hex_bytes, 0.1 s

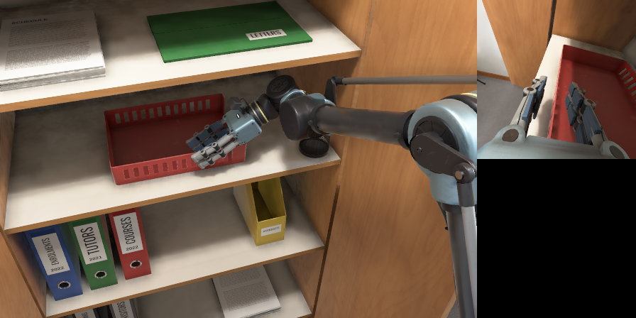R -94 731 903, -84 49 -25, -29 0 96, 47. Camera 1638, 0 64 77, 100 0 0

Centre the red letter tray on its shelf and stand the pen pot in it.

8D77F17D87D48A9825976
